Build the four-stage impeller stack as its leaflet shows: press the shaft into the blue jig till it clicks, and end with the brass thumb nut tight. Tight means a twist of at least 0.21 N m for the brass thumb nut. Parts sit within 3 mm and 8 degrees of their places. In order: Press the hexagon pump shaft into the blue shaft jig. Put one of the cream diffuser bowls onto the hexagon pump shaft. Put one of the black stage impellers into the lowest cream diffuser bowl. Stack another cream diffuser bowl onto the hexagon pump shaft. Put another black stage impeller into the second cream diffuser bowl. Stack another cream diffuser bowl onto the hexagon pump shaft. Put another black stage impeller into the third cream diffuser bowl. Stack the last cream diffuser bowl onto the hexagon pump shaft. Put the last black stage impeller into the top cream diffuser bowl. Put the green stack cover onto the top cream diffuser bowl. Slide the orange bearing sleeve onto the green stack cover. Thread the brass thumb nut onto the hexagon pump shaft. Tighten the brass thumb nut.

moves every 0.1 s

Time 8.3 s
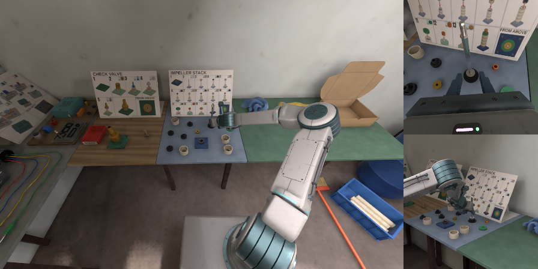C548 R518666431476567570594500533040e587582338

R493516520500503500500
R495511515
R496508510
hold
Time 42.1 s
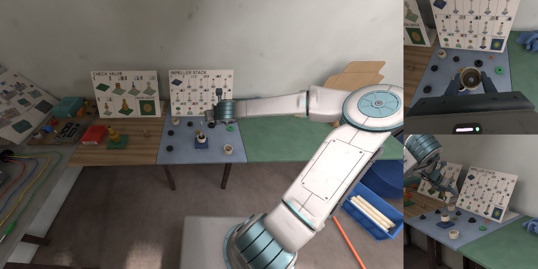C548 R512629399485570569598500521046e589553315

R468501501
R473503501
R482503501
R490504500
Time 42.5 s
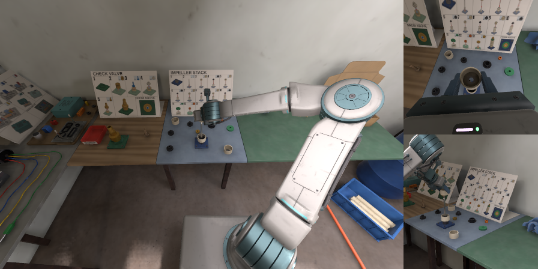C548 R500630399485570569598500521046e582554322

R496504500
R499505500
R500505500
R500506499
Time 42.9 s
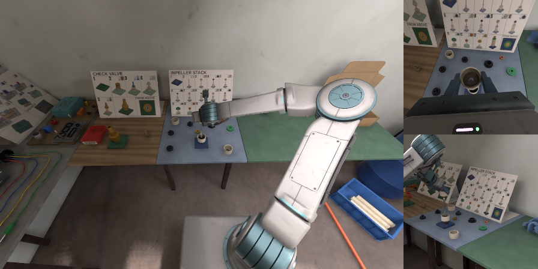C548 R499632399485570569598500521046e581556324

R500511499
R500517500
R500528500e503520516
R500537500e504527520
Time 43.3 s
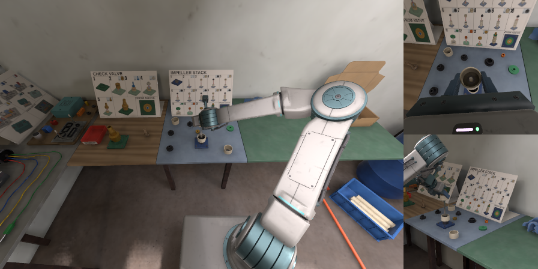C548 R499637399485570569598500521046e581560328

R500543500e503531522
R500543500e502532521
R500536500
R500528500
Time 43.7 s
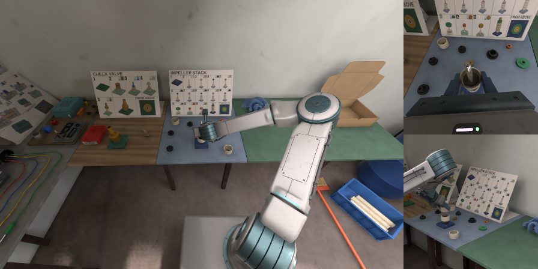C548 R499657399485570569598500521046e582573337

R500519499
R500512500
R500506500
hold
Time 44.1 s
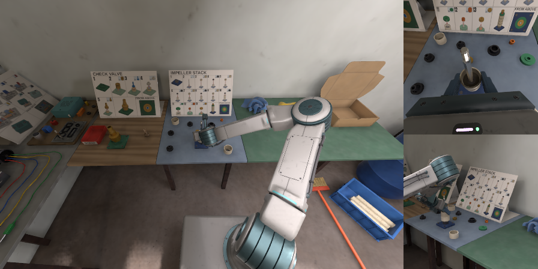C548 R499662399485570570598500521046e582578339

hold
R500500500
R500500500499500500514
R500500500499500500512
hold
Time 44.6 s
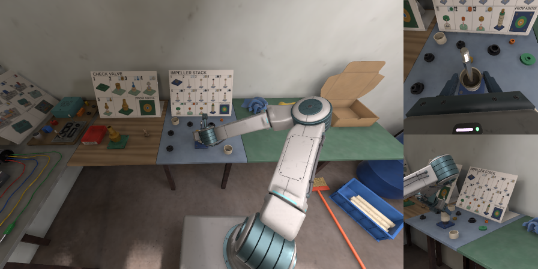C548 R499662399485571569598500521058e582578339

hold
R500498499
R501494496
R502489491
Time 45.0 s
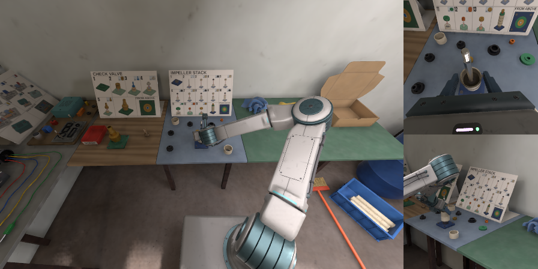C548 R499661398485571569598500521058e582577338

R504484483
R505482477
R502484479
R496489483e501493495
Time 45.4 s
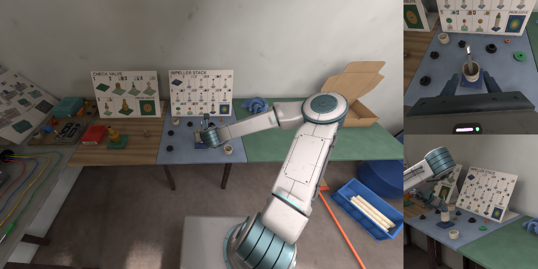C548 R501654391485571569598500521058e584569333

R482497487500499500500e490501507
R468503489500497500500
R456509492500495500500
R450513494500493501481
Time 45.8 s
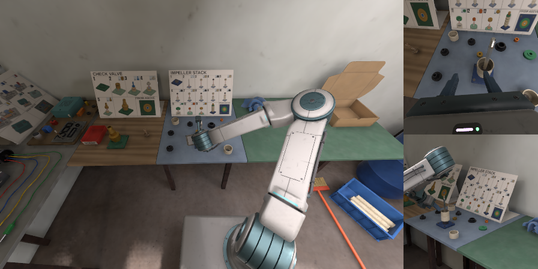C548 R489655386482571568597500525058e576571339

R448515494501491501500e464521526
R448515494501490500500e464522524
R452514495500491500500
R457512496500493500500
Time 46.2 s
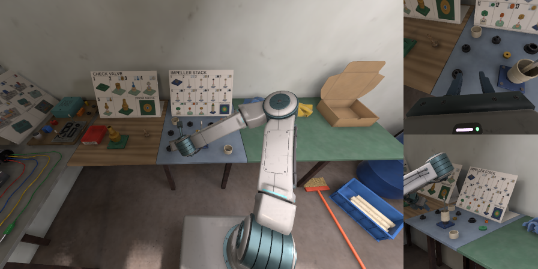C548 R467661384473570566593500538039e561579349

R467511497500495501500
R476510499501496501500
R487509501
R494506502
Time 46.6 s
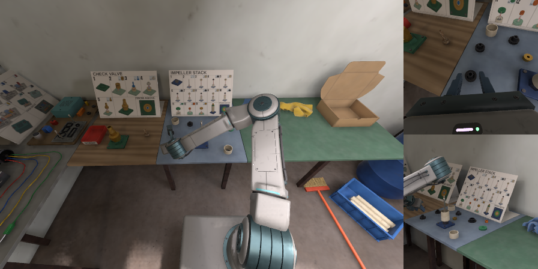C548 R456666383469570565590500543039e552584353

R498503501
hold
hold
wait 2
R499505503500501500500
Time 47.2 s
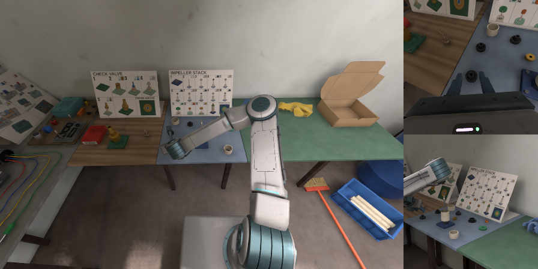C548 R456667384469569565590500543039e551585353

R497511506
R496516509499502499500
R495518510
R495515508500501500500
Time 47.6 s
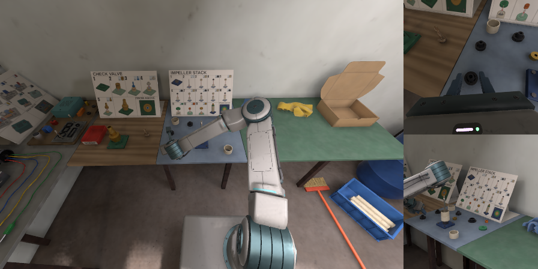C548 R454672386471570565591500541039e548590355

R498511506
R499505503
hold
hold
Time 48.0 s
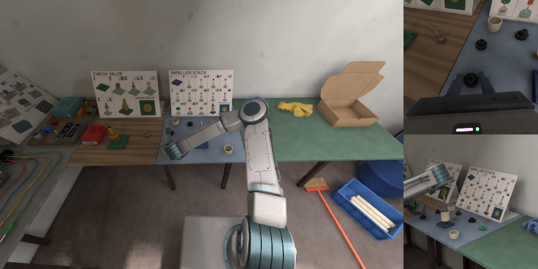C548 R453676389471570565592500540039e547592356

hold
R501500500500500500460
hold
R500499500
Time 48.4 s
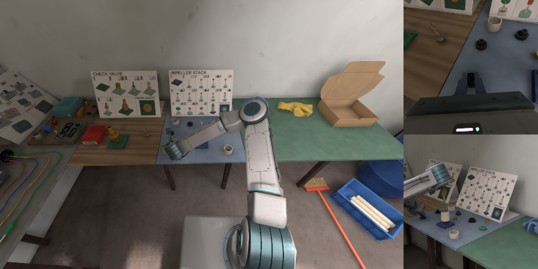C548 R453676389471570565592500540015e547592356

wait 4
R500499500
R500496500
R502490500
R505483500e507489496
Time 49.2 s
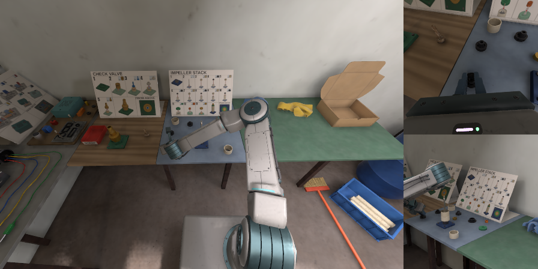C548 R454674389471570565592500540015e548590355

R512475502500502500500e513482493
R521468505500505500500e518475489
R528463506500508500500e521471486
R532460507500510499500
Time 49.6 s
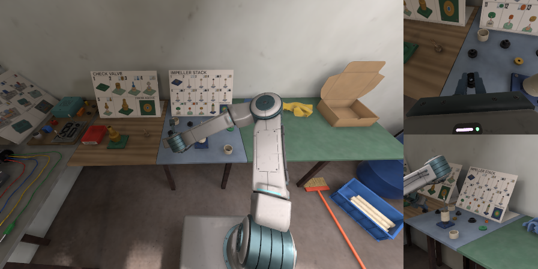C548 R460663390474570567593500536015e555581351

R532459508500512499500
R532459508500514500500
R532459507500514500500e515472480
R531459507500513500500
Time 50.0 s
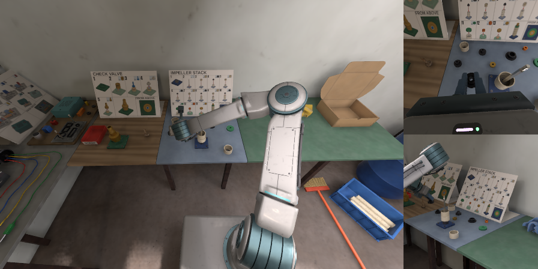C548 R475643393488570570599500516015e562567343

R528463507500511500500
R524467506500510499500
R519474505500507499500
R515481504500504500500
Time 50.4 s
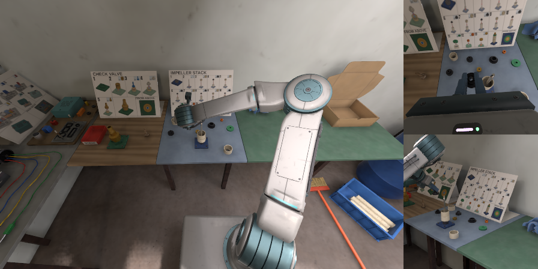C548 R484630395498570571600500503015e566558334

R511489503
R506493502
R502497501e503501499
Re501502501
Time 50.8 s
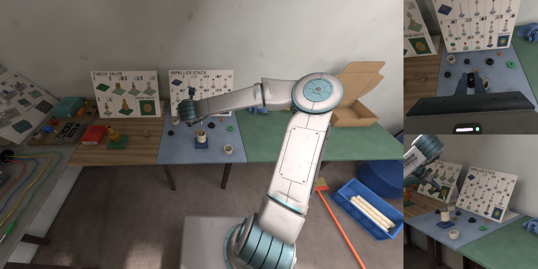C548 R488626396499570571600500501015e569556332

hold
hold
hold
R508500501
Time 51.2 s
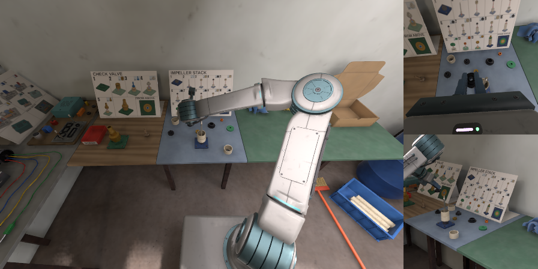C548 R489626396499570571600500501015e569556332

R516500503
R523501505500501500500
R525504505e519504492
R519506504
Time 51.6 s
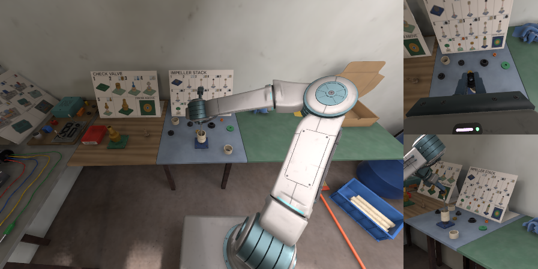C548 R498627398500570571600500500015e575556329

R511506502
R504506501501500500500
R501506500
R500506500
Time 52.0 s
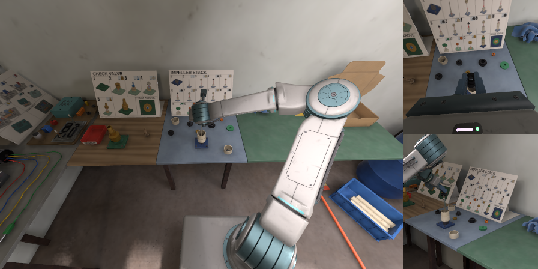C548 R500629399500570572600500500015e577558329

R500506500
R500508500
R500511500
R499512500
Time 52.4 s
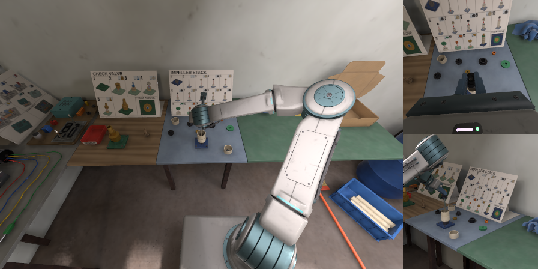C548 R500633399500570572600500500015e577560330

R500513500
R501518500
R500524500e500516512
R500533500e499522516
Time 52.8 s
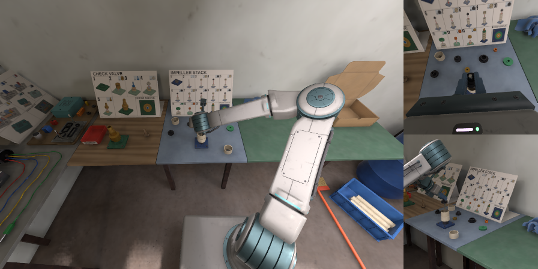C548 R500642399500569572600500500015e577564334

R500538500e498525518
R500535500
R500529500
R500520500
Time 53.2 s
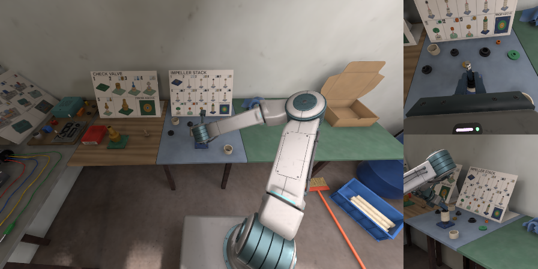C548 R500656399500570572600500500015e576573340

R500512500
R501505500
hold
R500500500
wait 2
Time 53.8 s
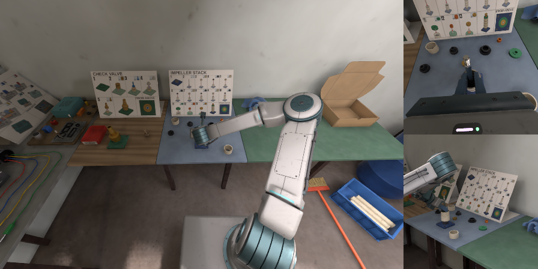C548 R500658399500570572600500500015e575576342

hold
R500500500500500500514
hold
R500499499
R500494496500500500491
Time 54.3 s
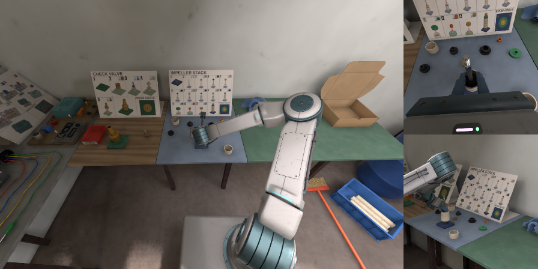C548 R500658399500570572600500500024e575575342

R500489491500500500490
R501484483500500500490
R501482477500500500503
R502485478e505487490
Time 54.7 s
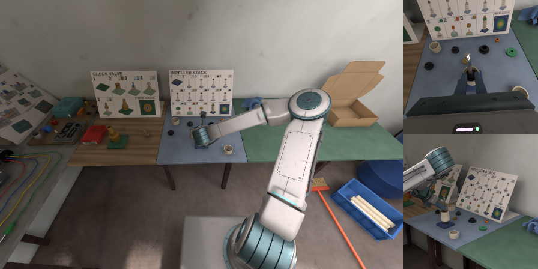C548 R500652392500569572600500500017e576570338

R506491483
R516500487
R526508489499499500500
R536516490499497500500
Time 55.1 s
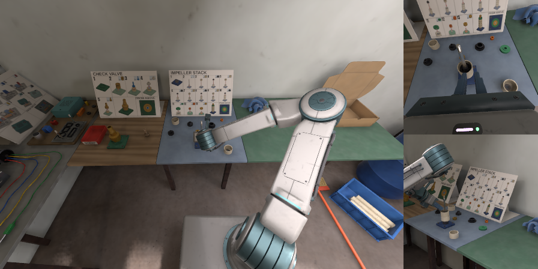C548 R506651386500570572600500501017e582567333

R543521490498495500540e542510475
R545521488498493500540e545510468
R545519486498493500540e543508463
R541517487498494499512e536506464
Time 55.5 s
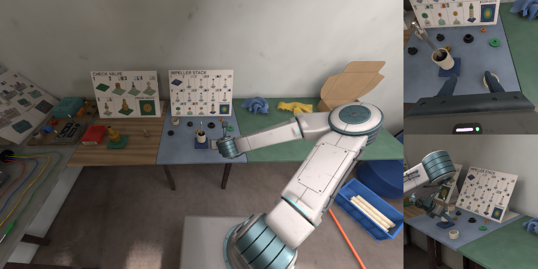C548 R524660381493572570600500509066e600571320

R536516489499495499500e529506468
R527514493499497500500e521507477
R519513497499498500500
R511510500
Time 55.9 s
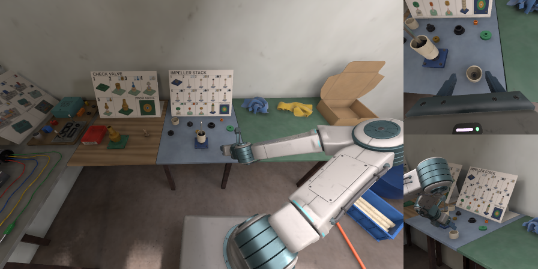C548 R536665378490573568599500514068e609574310

R505507501
R501503501
hold
hold
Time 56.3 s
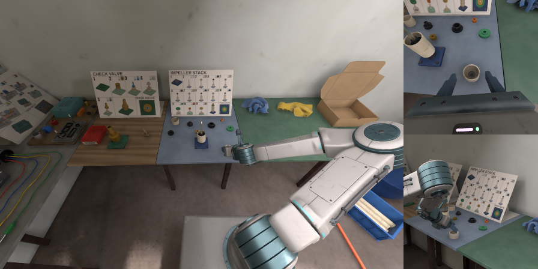C548 R538668378490573568599500515068e611576310

R500500500
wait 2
R500506504
R500512508
R499518512
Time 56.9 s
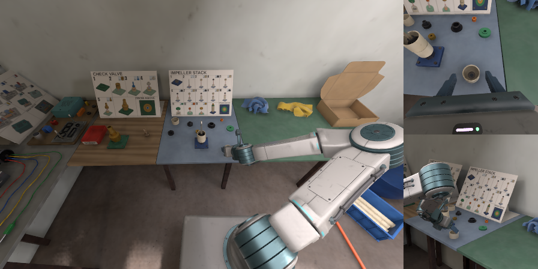C548 R538670380490573568599500515068e611578312

R498520513
R498517511
R499512507
R500506503
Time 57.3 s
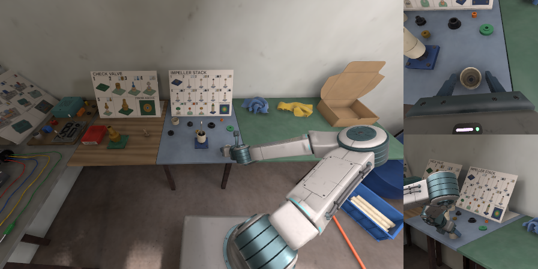C548 R537677384490573568599500515068e610586317

hold
hold
hold
hold
R500500500500499500460
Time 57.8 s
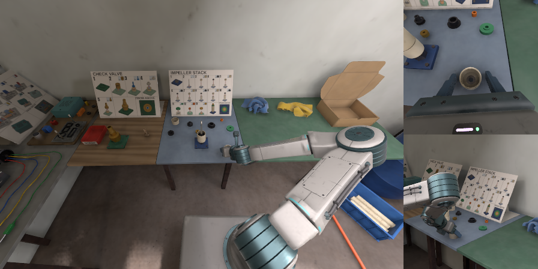C548 R537678384490573568599500515068e611586317

R500499500500499500460
R500499500500500500460
R500500500500500500490
R500500500500500500490
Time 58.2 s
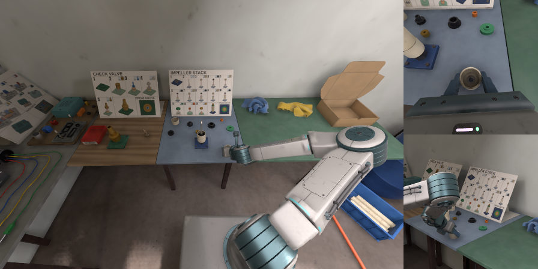C548 R537678384489573568599500516047e611586317

R500500500500500500490
hold
R500498500
R500496500
R498489500
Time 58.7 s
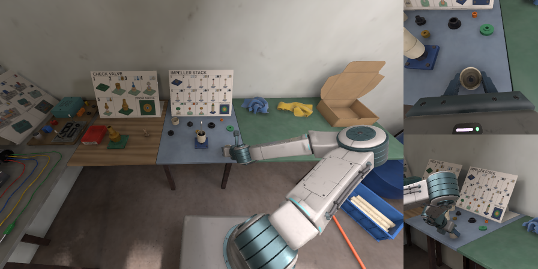C548 R537677384489573568599500516047e610585316

R495481501
R488470503
R480461505500499500500
R474456506e476460499
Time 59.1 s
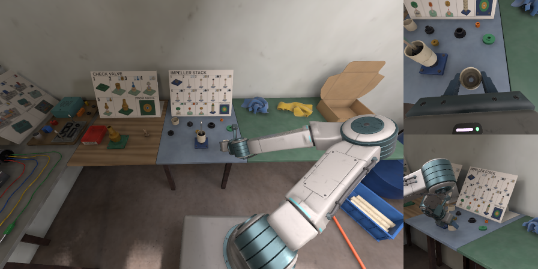C548 R532665386489573568599500516047e605573316

R472454507500498500500e474459496
R472453508500498500500e472458493
R472452508500497500500e471459489
R474455507e473464487
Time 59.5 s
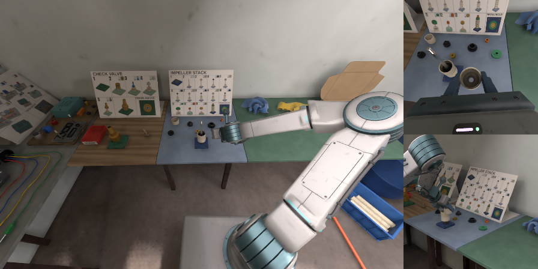C548 R521645389487573567598500519047e593556313

R478459507500498500500e476470487
R482467506
R485475504
R490484502500499501500
